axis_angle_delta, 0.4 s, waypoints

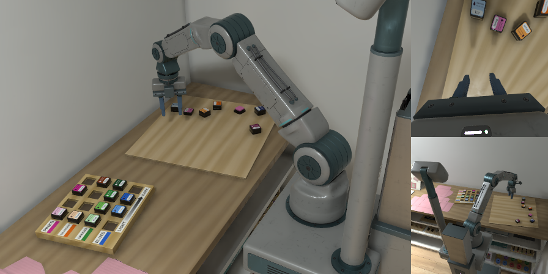R 649 -177 86, 0 0 -100, -82 -58 0, 46. Base. Camera -219 945 877, 46 -70 -54, -85 -52 -5

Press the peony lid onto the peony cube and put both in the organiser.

position: 1.9 -12.8 -3.1; rotation: -0.01 0.00 -1.00 21.6
base: 0.0 0.0 0.0
